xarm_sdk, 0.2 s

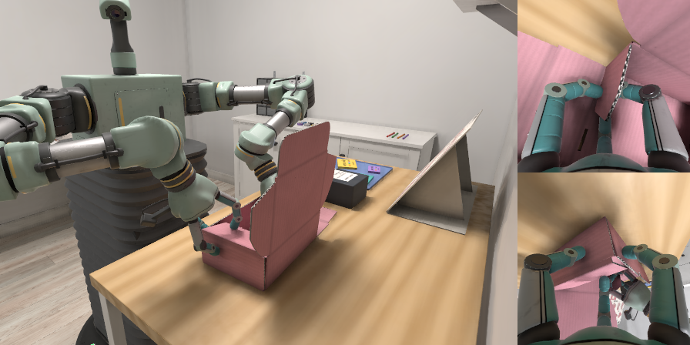R 478 -97 68, 12 45 -88, -50 80 34, 58, tips 0 -39 145, 33 19 145, -29 18 143. L 548 113 14, 63 3 -78, 67 -53 52, 0, tips 0 9 133, 11 -4 132, -5 0 133. Base. Camera 879 -479 396, -58 74 -33, 79 62 1
right.set_servo_cartesian([478.0, -97.5, 67.9, 158.9, 18.6, -155.2])
right.set_gripper_position(348)
right.move_thumb(0.0, -38.6, 144.7)
right.move_index(33.3, 18.9, 145.0)
right.move_middle(-29.3, 18.0, 143.1)
left.set_servo_cartesian([548.5, 112.7, 14.0, 146.1, -20.5, 65.1])
left.set_gripper_position(3)
left.move_thumb(0.0, 8.6, 132.5)
left.move_index(10.9, -3.8, 132.1)
left.move_middle(-4.5, 0.5, 132.9)
base.move(0.0, 0.0, 0.0)

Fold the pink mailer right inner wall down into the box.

right.set_servo_cartesian([485.1, -94.7, 64.9, 153.6, 16.3, -154.3])
right.set_gripper_position(342)
right.move_thumb(0.0, -38.3, 145.2)
right.move_index(31.1, 18.3, 145.3)
right.move_middle(-29.2, 18.0, 143.5)
left.set_servo_cartesian([547.0, 114.1, 3.6, 146.7, -21.2, 64.5])
left.set_gripper_position(19)
left.move_thumb(0.0, -5.7, 122.5)
left.move_index(-6.2, 3.2, 117.7)
left.move_middle(13.2, 7.3, 115.7)
base.move(-0.1, 0.1, 0.0)
